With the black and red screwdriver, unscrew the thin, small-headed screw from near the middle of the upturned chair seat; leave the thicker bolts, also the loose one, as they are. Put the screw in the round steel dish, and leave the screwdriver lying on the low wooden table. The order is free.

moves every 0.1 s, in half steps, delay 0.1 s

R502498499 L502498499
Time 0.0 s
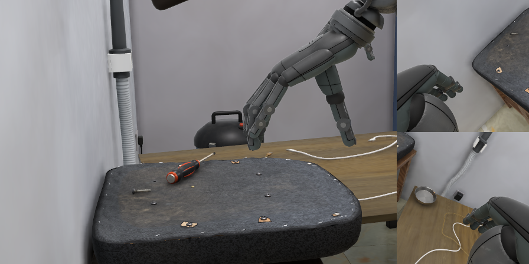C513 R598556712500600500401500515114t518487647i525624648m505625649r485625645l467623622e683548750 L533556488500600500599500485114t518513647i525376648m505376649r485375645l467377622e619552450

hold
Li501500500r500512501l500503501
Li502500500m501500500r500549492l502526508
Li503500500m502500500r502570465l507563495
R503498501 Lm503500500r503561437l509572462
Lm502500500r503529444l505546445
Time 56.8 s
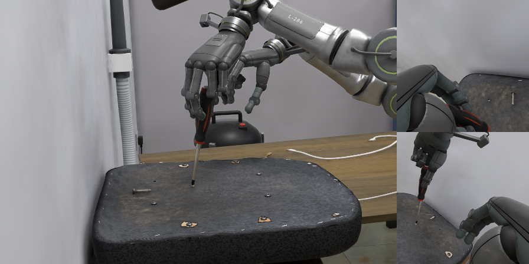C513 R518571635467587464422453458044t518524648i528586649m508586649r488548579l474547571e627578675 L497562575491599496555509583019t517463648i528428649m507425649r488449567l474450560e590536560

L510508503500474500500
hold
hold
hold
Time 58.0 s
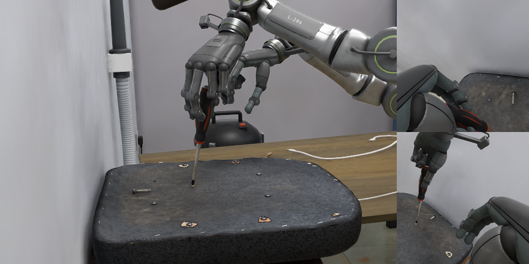C513 R518571635468587464422453458044t518524648i528586649m508586649r488548579l474547571e627578675 L496563574491600495560509580024t517466648i529426649m507423649r488449567l474450560e590537560

L488500487499564496500t500506500i500492500m500495500r500502504l500502504
L480496489497588497500i499492500m500497500r500501505
L477492490495606498500t501502500i499495500r500504506l501502507
L474488493496616500500i500499500r500501506l501501504
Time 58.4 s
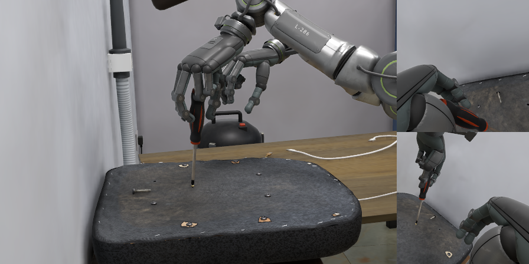C513 R518571635468587464422453458044t518524648i528586649m508586649r488548579l474547571e627578675 L494563573492600497587508549035t517471648i528418649m507418649r488450571l474452564e591547552

L476488499494616500500r500501506
L478488505494612502500l500500502
L484490509496606501500l500500502
L487492510499600503500r500500502l500500502
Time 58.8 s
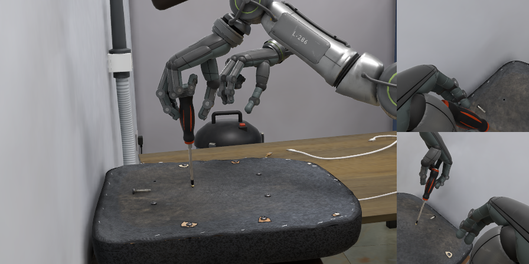C513 R518571635467587464422453458044t518524648i528586649m508586649r488548579l474547571e627578675 L489562573492600498598508482035t518471648i528418649m507418649r488452577l474453568e589550538

L491492510499594503500l500500502
L493494509500578504500
L498494505501548504500l501500501
L501496502503522501500
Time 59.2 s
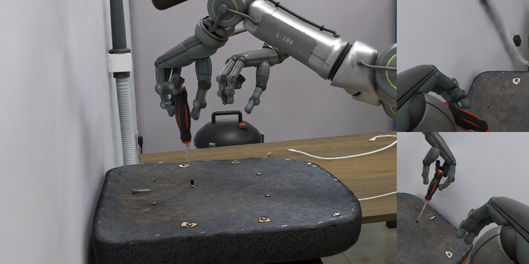C513 R518571635467587464422453458044t518524648i528586649m508586649r488548579l474547571e627578675 L487562575490600501575508435035t518471648i528418649m507418649r488452579l474453570e585541531

hold
hold
hold
Lt500498500i500502500m500504499
Lt500494500i500505500m500507499
